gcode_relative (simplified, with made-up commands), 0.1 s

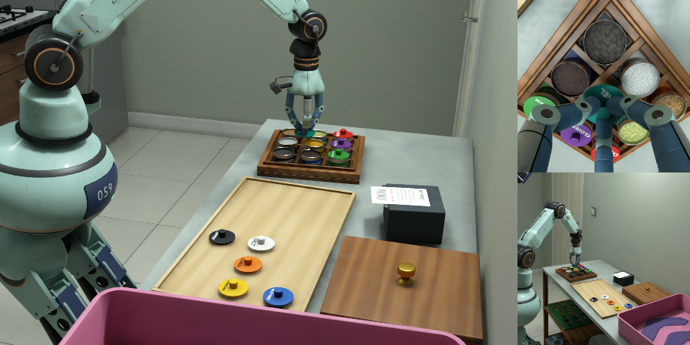R 462 296 901, 1 0 -100, -32 95 -1, 10, tips 0 -13 146, 10 6 146, -12 7 146. Base. Camera 764 -1198 1484, -25 87 -42, 96 27 0

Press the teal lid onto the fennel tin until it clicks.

G91 G1 X3.5 Y21.0 Z0.1 A0.1 B-0.1 C0.2 S0.0
